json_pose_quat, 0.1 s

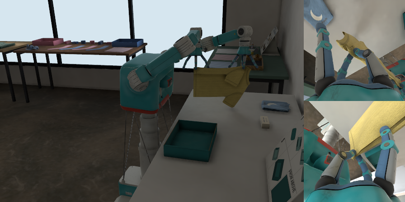R 313 54 286, 4 -16 -99, 21 -96 16, 1, tips 0 -3 123, 76 0 122, 0 12 123, -76 0 122. L 595 118 287, 3 -15 -99, 21 -97 15, 1, tips 0 5 124, 81 0 120, 0 -9 123, -84 0 118. Base. Camera 699 -1791 781, -33 88 -35, 94 34 -4
{"right": {"position": [0.313, 0.054, 0.286], "rotation": [0.081, 0.991, 0.105, 0.012], "gripper": 0.001, "thumb": [0.000, -0.003, 0.123], "index": [0.076, 0.000, 0.122], "middle": [0.000, 0.012, 0.123], "ring": [-0.076, 0.000, 0.122]}, "left": {"position": [0.595, 0.118, 0.287], "rotation": [0.076, 0.992, 0.104, 0.007], "gripper": 0.001, "thumb": [0.000, 0.005, 0.124], "index": [0.081, 0.000, 0.120], "middle": [0.000, -0.009, 0.123], "ring": [-0.084, 0.000, 0.118]}, "base": [0.000, 0.000, 0.000]}

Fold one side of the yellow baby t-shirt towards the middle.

{"right": {"position": [0.324, 0.036, 0.295], "rotation": [0.097, 0.982, 0.158, 0.019], "gripper": 0.000, "thumb": [0.000, 0.020, 0.106], "index": [0.075, 0.000, 0.122], "middle": [0.000, -0.019, 0.100], "ring": [-0.075, 0.000, 0.122]}, "left": {"position": [0.599, 0.132, 0.296], "rotation": [0.093, 0.983, 0.161, 0.011], "gripper": 0.000, "thumb": [0.000, -0.018, 0.107], "index": [0.085, 0.000, 0.117], "middle": [0.000, 0.022, 0.098], "ring": [-0.085, 0.000, 0.118]}}
